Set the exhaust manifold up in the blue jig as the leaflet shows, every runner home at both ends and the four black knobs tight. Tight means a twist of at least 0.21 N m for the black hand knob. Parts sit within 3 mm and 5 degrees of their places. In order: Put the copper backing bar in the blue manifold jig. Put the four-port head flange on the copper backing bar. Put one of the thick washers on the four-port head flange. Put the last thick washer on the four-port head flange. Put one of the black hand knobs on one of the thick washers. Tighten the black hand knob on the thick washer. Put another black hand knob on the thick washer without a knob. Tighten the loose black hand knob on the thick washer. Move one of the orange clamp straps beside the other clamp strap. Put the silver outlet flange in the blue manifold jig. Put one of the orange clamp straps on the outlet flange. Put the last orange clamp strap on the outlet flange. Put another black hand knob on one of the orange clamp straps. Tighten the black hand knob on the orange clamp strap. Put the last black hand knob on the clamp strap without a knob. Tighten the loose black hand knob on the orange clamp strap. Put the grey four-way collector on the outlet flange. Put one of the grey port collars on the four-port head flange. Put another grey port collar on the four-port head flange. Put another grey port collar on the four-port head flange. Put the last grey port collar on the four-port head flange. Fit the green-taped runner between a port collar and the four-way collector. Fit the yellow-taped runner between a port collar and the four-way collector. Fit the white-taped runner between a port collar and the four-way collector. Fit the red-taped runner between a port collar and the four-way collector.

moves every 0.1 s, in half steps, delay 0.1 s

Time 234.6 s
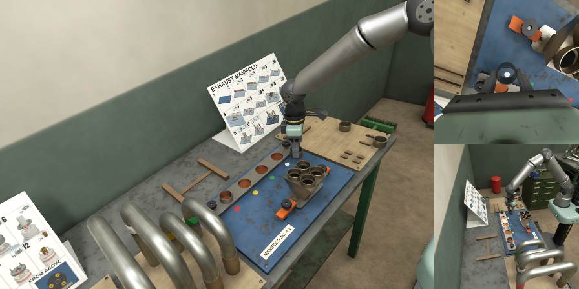C535 R546650435504600496470497405043e604538398

R405502460498498499500
R403504459
R402506460498500499500
R405508460
R409512460498500499500
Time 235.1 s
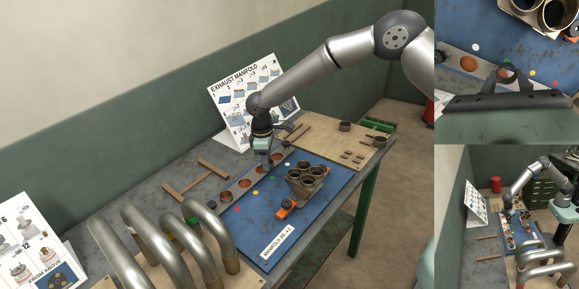C535 R518651424506600494471496404043e587548396

R424512467
R441514476
R468516487
R489518495
hold
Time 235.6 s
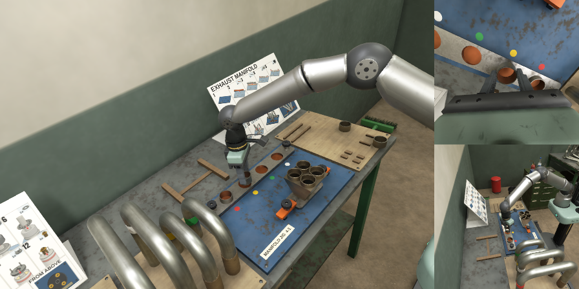C535 R500654416507600493471496405043e574560392

R500504500
R500500500498500499500
hold
hold
R499502502
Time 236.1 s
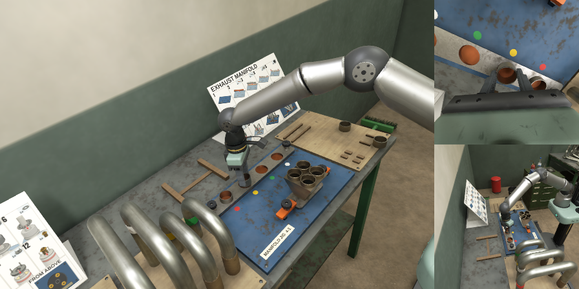C535 R500656416507599493471495405043e574561393

R498506503
R497506505
R497502505503500502500
R499504502509500508500
R500508500513500513500
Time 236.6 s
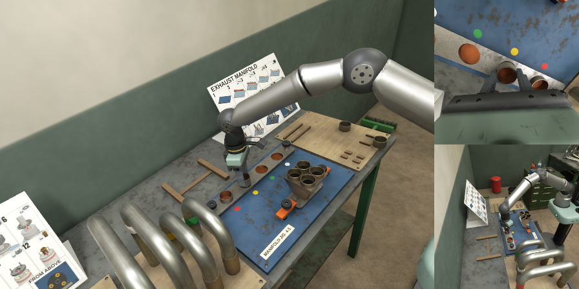C535 R499657417507600493471495405043e573562393

R500510500511500509500
R500512500
R500508500
hold
hold
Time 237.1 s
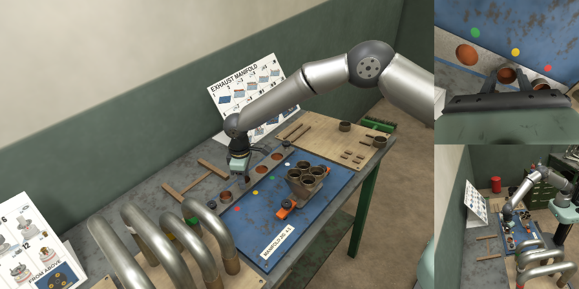C535 R500660417500600500471500404043e575558391

R500502500500500500514
R500502500500500500511
hold
hold
R500490500
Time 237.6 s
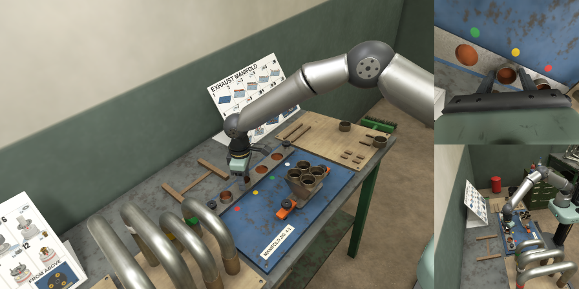C535 R500660417500600500471500404054e575558391

R500474500
R513464509
R540468523
R565474540500500500503
R582480551e559460526
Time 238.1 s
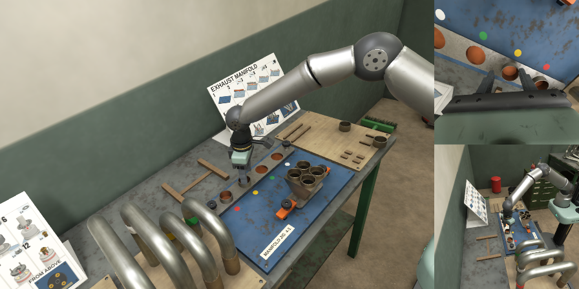C535 R504653419500600500471500404054e579553391

R588482555
R592484557
R590486556
R590490556
R592490557
